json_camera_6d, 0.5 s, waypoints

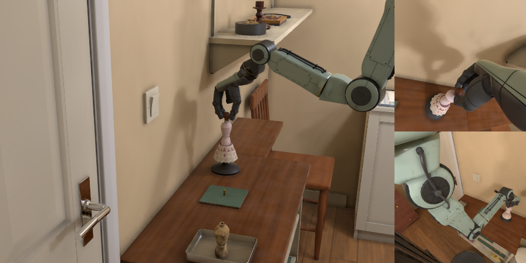R 104 -58 1760, -2 95 31, -74 -22 63, 17, tips 18 38 148, 30 74 149, 8 74 149, -13 50 69. Camera 713, 1 -95 -32
{"arm": {"position": [0.104, -0.058, 1.760], "rotation": [-0.671, 0.220, -0.708, -0.741, -0.221, 0.634], "gripper": 0.017, "thumb": [0.018, 0.038, 0.148], "index": [0.030, 0.074, 0.149], "middle": [0.008, 0.074, 0.149], "ring": [-0.013, 0.050, 0.069]}}

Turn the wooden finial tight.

{"arm": {"position": [0.104, -0.055, 1.762], "rotation": [-0.967, 0.076, -0.242, -0.253, -0.313, 0.915], "gripper": 0.002, "thumb": [0.022, 0.050, 0.145], "index": [0.029, 0.069, 0.148], "middle": [0.008, 0.069, 0.147], "ring": [-0.014, 0.051, 0.067]}}
